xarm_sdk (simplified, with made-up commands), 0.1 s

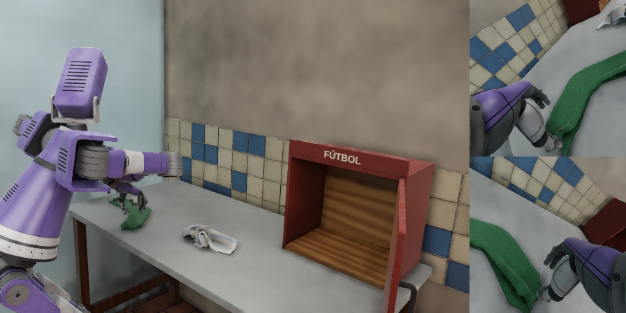R 329 73 77, 5 -2 -100, 94 -33 5, 47, tips 15 15 125, 23 78 125, 6 78 125, -10 40 66. L 409 376 67, 5 -1 -100, -92 39 -5, 69, tips 15 -5 124, 24 -89 125, 6 -89 125, -10 -40 66. Base. Camera -400 -1351 695, 65 72 -23, 75 -66 3
right.set_servo_cartesian([329.3, 73.1, 77.3, 177.2, 0.2, 70.9])
right.set_gripper_position(420)
right.move_thumb(15.0, 15.4, 124.7)
right.move_index(23.3, 78.0, 125.2)
right.move_middle(6.4, 77.6, 125.2)
right.move_ring(-10.2, 40.4, 66.1)
left.set_servo_cartesian([408.8, 375.5, 66.6, -177.1, 0.4, -112.8])
left.set_gripper_position(614)
left.move_thumb(15.3, -4.6, 124.4)
left.move_index(23.6, -88.8, 125.2)
left.move_middle(6.0, -89.0, 125.5)
left.move_ring(-9.9, -39.8, 66.5)
base.move(0.0, 0.0, 0.0)

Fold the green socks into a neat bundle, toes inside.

right.set_servo_cartesian([350.8, 22.6, 91.7, 178.0, 0.1, 68.8])
right.set_gripper_position(418)
right.move_thumb(15.4, 15.3, 124.5)
right.move_index(23.3, 78.1, 125.2)
right.move_middle(6.4, 77.5, 125.2)
right.move_ring(-10.2, 40.7, 65.8)
left.set_servo_cartesian([400.4, 347.4, 71.1, -177.8, 1.0, -124.8])
left.set_gripper_position(609)
left.move_thumb(15.4, -4.2, 124.1)
left.move_index(23.4, -88.3, 124.9)
left.move_middle(5.8, -89.1, 125.3)
left.move_ring(-9.9, -39.8, 65.9)
